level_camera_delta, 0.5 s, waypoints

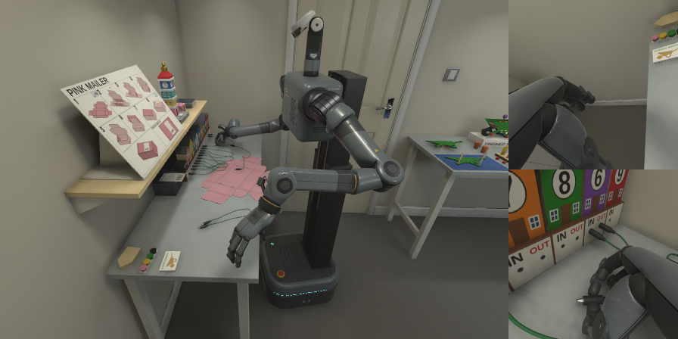R -262 744 1591, -42 88 -21, -34 6 94, 1, tips 17 32 107, 25 56 109, 6 44 67, -13 41 59. L -17 569 514, 0 100 0, 80 0 59, 96, tips 17 13 122, 29 -106 123, 6 -107 125, -18 -107 121. Base. Camera 743, 0 51 86, 100 0 0

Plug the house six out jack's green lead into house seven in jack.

R500501500500500500513t500492500i501510500m500500508r500499510 L500500500 B500500500
